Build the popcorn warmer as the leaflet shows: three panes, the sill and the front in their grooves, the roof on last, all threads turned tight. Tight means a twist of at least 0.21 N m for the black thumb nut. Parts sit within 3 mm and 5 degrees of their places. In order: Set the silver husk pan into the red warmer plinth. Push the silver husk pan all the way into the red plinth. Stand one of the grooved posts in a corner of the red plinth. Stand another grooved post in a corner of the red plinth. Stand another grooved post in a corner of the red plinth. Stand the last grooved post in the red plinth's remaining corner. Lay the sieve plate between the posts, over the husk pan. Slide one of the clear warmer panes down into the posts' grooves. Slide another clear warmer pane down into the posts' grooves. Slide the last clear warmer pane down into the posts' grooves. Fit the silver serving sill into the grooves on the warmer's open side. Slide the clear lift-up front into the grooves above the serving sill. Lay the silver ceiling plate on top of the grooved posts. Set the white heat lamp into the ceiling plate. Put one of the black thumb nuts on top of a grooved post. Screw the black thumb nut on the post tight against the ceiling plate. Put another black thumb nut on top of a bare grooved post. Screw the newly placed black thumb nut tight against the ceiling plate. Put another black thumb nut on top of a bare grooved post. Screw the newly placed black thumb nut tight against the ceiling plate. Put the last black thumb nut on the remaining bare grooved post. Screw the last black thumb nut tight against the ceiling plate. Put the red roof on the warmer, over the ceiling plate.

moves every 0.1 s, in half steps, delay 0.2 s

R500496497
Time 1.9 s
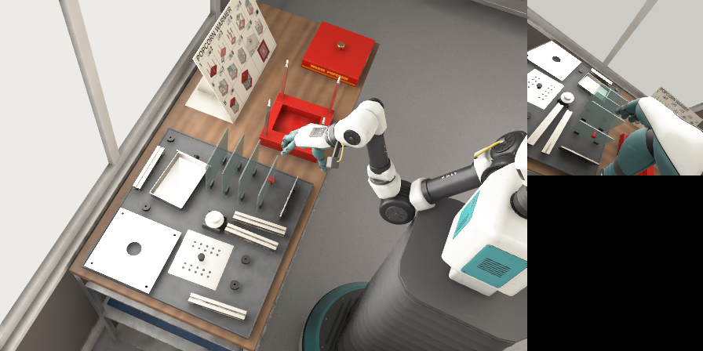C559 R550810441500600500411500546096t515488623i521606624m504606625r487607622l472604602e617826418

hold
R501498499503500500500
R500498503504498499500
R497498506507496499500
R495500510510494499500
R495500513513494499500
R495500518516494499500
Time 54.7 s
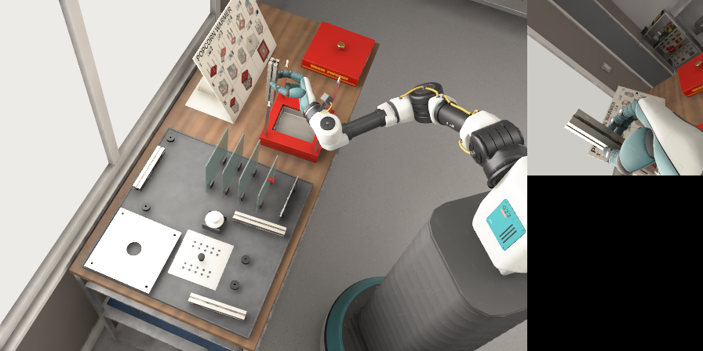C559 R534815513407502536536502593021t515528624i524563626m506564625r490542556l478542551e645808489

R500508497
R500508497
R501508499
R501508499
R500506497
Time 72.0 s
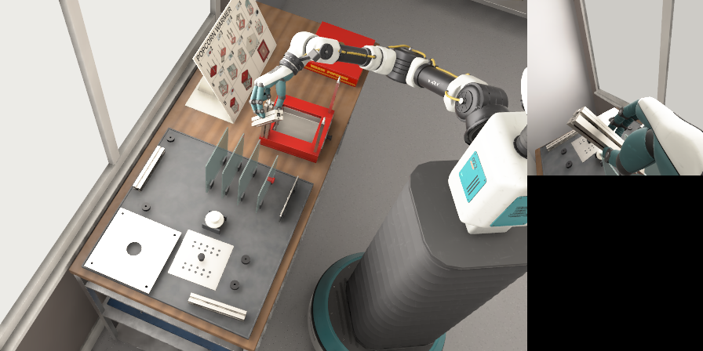C559 R528808488492567426404476488021t515528624i524563625m506563625r489543555l478542551e633801527

B507449450
B507452452
B507456456
B506461462
B505468468
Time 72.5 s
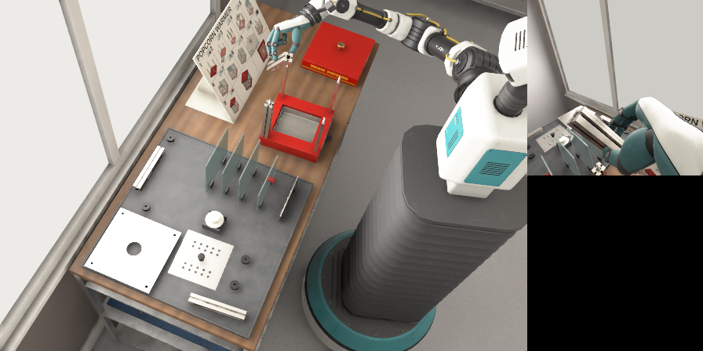C559 R540808538479567429403476507021t515528624i524563625m506563625r489543555l478542551e651802557

B504475475
B503484484
B502492492
hold
hold
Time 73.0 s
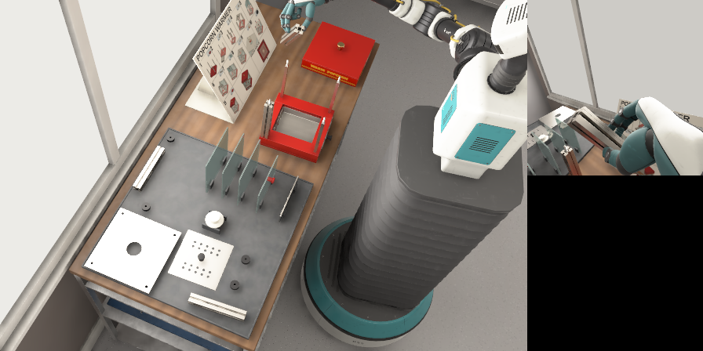C559 R549808560473567431404476515021t515528624i524563625m506563625r489543555l478542551e660802569

hold
hold
R503498503
R501498501494502500500
R500500497487504498500
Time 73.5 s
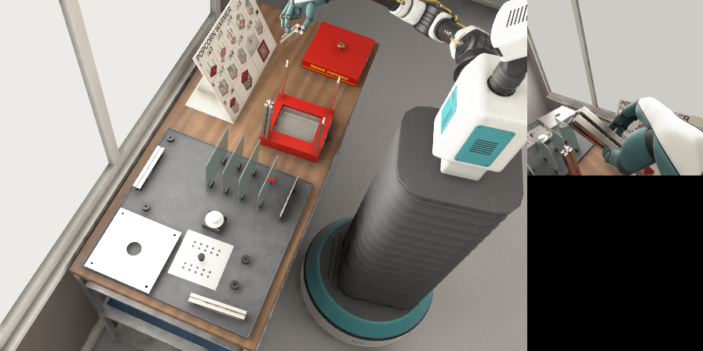C559 R549808559473567431404476514021t515528624i524563625m506563625r489543555l478542551e661802569

R500504497478506494500
R501508499468508492500
R503512503459510492500
R503512506455512490500
R501512504455512490500
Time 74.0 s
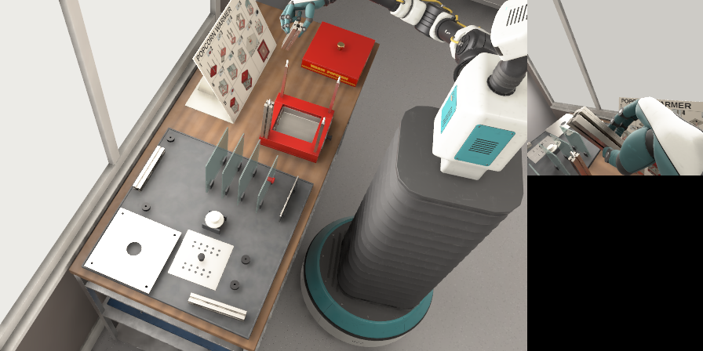C559 R549809559471551419404486525021t515528624i524563625m506563625r489543555l478542551e662802569

R501510501462510492500
R501506499473508495500
R503502497483506497500
R501500499492502497500
R500498497
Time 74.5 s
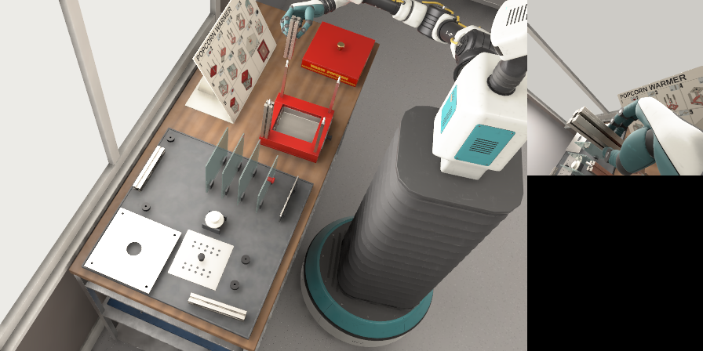C559 R549811560466527410406500535020t515528624i524563625m506563625r489543555l478542551e664803568

R500496497500500500500
R500496497
hold
R500498494
R499498493
R499500490
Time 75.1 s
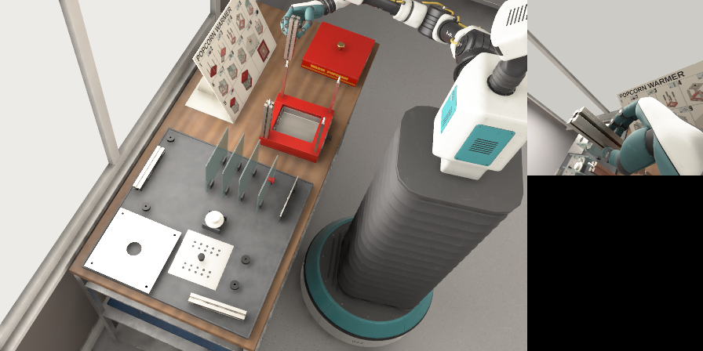C559 R549812560466526409406502535020t515528624i524563625m506563625r489543555l478542551e664804568

R499502490t505525492i497483494m499491497
R497504491
R499506493
R500508497
R501508499
